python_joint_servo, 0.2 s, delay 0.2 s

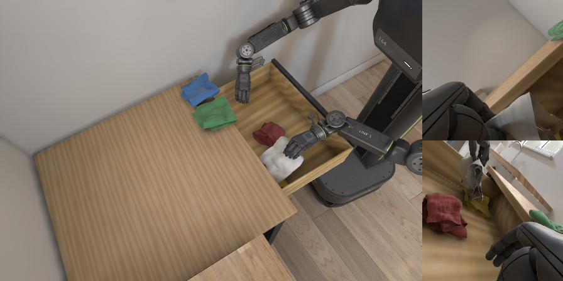R joints 19 42 -24 73 96 -58 -76, 513 -272 760, 12 21 -97, 46 86 24, 29, tips 13 19 105, 18 60 106, 3 60 105, -10 61 102, -23 62 92. L joints 14 20 -60 101 -53 -66 84, 501 54 808, 63 7 -77, -77 -9 -63, 0, tips 13 -31 106, 17 -43 106, 4 -42 107, -11 -39 102, -23 -40 92. Torso joints 734. Base. Camera 873 429 1802, -11 -48 -87, -92 38 -9
right.servo_j([0.335, 0.726, -0.424, 1.269, 1.670, -1.008, -1.321])
right.gripper.move(0.029)
right.move_thumb(0.013, 0.019, 0.105)
right.move_index(0.018, 0.060, 0.106)
right.move_middle(0.003, 0.060, 0.105)
right.move_ring(-0.010, 0.061, 0.102)
right.move_little(-0.023, 0.062, 0.092)
left.servo_j([0.238, 0.351, -1.039, 1.758, -0.928, -1.156, 1.464])
left.gripper.move(0.000)
left.move_thumb(0.013, -0.031, 0.106)
left.move_index(0.017, -0.043, 0.106)
left.move_middle(0.004, -0.042, 0.107)
left.move_ring(-0.011, -0.039, 0.102)
left.move_little(-0.023, -0.040, 0.092)
torso.move(0.734)
base.move(0.000, 0.000, 0.000)

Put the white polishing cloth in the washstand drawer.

right.servo_j([0.335, 0.726, -0.424, 1.270, 1.670, -1.008, -1.321])
left.servo_j([0.237, 0.359, -1.017, 1.765, -0.873, -1.161, 1.438])
left.move_thumb(0.015, -0.058, 0.095)
left.move_index(0.016, -0.029, 0.100)
left.move_middle(0.004, -0.034, 0.102)
